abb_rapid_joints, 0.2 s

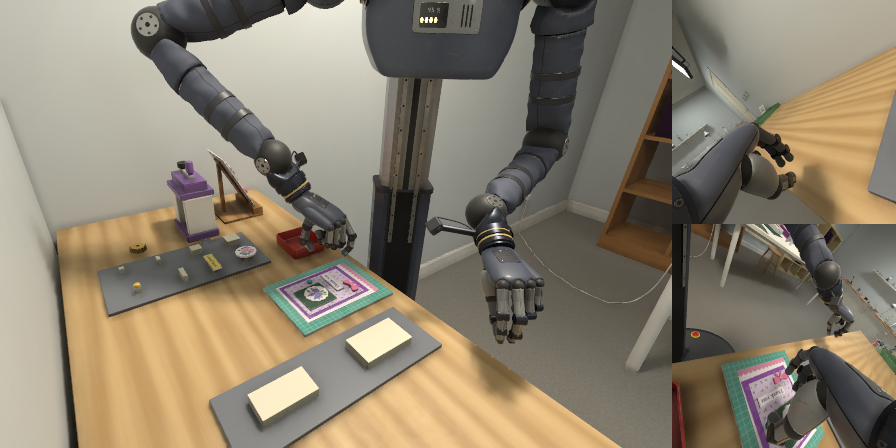R joints 19 71 -87 119 38 -13 -14, 216 -208 80, 2 2 -100, 26 97 2, 39, tips 16 9 118, 15 83 118, 6 43 75, -10 40 66, -22 39 60. L joints -8 14 -42 94 119 42 -103, 444 72 74, 48 1 -88, -88 4 -48, 13, tips 15 -33 125, 24 -60 126, 6 -60 125, -10 -41 66, -21 -39 60. Torso joints 897. Base. Camera 883 -200 477, -89 1 -45, 0 100 2
T_ROB_R: MoveAbsJ [19.2,71.3,-87.1,118.8,38.3,-13.4,-13.7], vmax, fine, tool0;
T_ROB_R: g_MoveTo 38.9;
T_ROB_R: Set_thumb [15.5,9.4,117.6];
T_ROB_R: Set_index [15.1,83.4,118.1];
T_ROB_R: Set_middle [6.3,43.3,74.8];
T_ROB_R: Set_ring [-9.7,39.8,65.7];
T_ROB_R: Set_little [-21.6,39.4,59.5];
T_ROB_L: MoveAbsJ [-8.2,14.0,-42.2,94.5,119.1,42.1,-102.6], vmax, fine, tool0;
T_ROB_L: g_MoveTo 12.7;
T_ROB_L: Set_thumb [14.8,-32.7,124.8];
T_ROB_L: Set_index [23.9,-60.3,125.6];
T_ROB_L: Set_middle [6.0,-60.4,125.3];
T_ROB_L: Set_ring [-10.0,-40.6,66.5];
T_ROB_L: Set_little [-21.4,-39.5,59.7];
Set_torso [896.7];
Set_base [0.0,0.0,0.0];

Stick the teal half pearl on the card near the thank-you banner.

T_ROB_R: MoveAbsJ [37.6,71.1,-104.5,115.4,65.2,-11.4,-40.0], vmax, fine, tool0;
T_ROB_R: g_MoveTo 25.4;
T_ROB_R: Set_thumb [16.7,20.4,106.4];
T_ROB_R: Set_index [16.3,73.1,107.4];
T_ROB_R: Set_middle [6.4,43.3,74.8];
T_ROB_R: Set_ring [-9.8,39.8,65.4];
T_ROB_R: Set_little [-21.3,39.5,59.0];
T_ROB_L: MoveAbsJ [-8.2,14.0,-42.2,94.4,119.1,42.0,-102.6], vmax, fine, tool0;
T_ROB_L: g_MoveTo 12.9;
T_ROB_L: Set_thumb [14.7,-32.0,124.7];
T_ROB_L: Set_middle [6.0,-60.6,125.3];
T_ROB_L: Set_little [-21.2,-39.5,59.8];
